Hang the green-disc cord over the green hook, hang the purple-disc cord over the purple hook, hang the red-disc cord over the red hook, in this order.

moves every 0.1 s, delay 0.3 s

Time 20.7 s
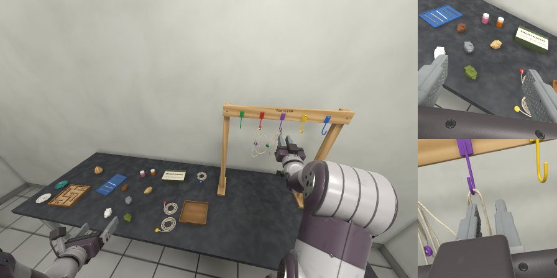C531 R588579393517478596599500483022e555547289 L399637325483540590598494521094e431551260 E490531

R500499508
R498499502500500500490
R497499500
R497499499
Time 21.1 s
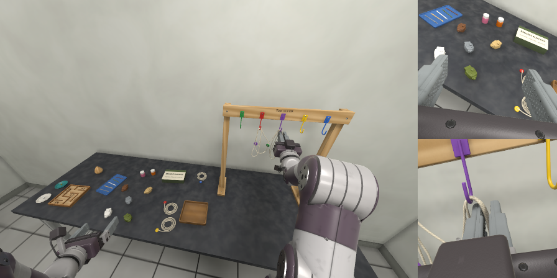C531 R588579398517477596599500483002e556549294 L399637325483540590598494521094e431551260 E490531

R498499499
hold
hold
hold
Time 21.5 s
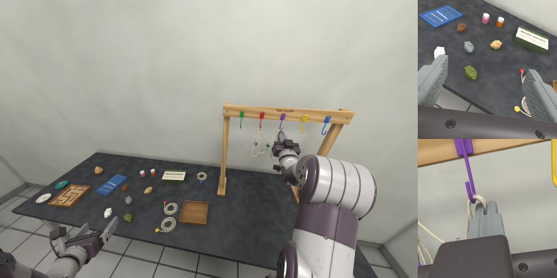C531 R587579398517477596599500483002e556549294 L399637325483540590598494521094e431551260 E490531

hold
hold
hold
R500499498
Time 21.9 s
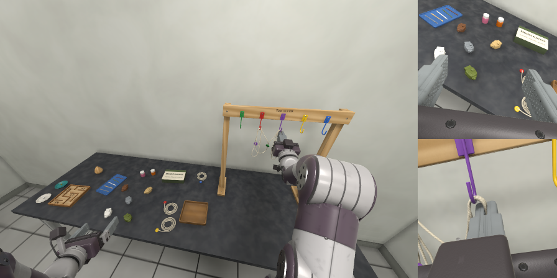C531 R587579398516477596599500483002e556549294 L399637325483540590598494521094e431551260 E490531

hold
hold
hold
hold
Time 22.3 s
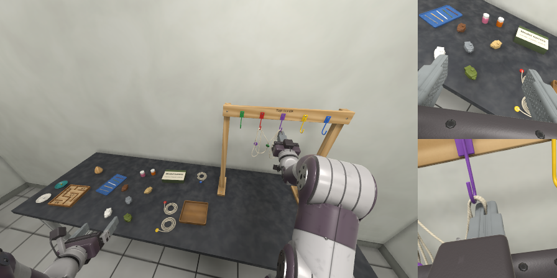C531 R587579398516477596599500483002e556549293 L399637325483540590598494521094e431551260 E490531

R501497499498501496500
R502495498497501492500
R504493497496502489500
R506493497495503486500
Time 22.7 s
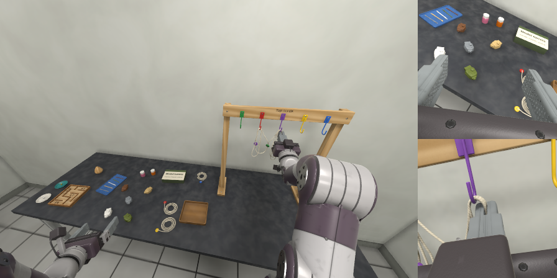C531 R587579398517478596598498483002e555549293 L399637325483540590598494521094e431551260 E490531

R506491497493503484500
R504489497492503483500
R502487497492502483500
R501487496492502483500
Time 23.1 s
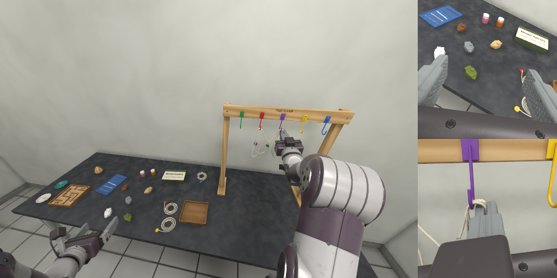C531 R589576397516482597595478480002e555547290 L399637325483540590598494521094e431551260 E490531

R500487496491502484500
R500487496491502484500
R500486497491501483500
R500487497491501483500
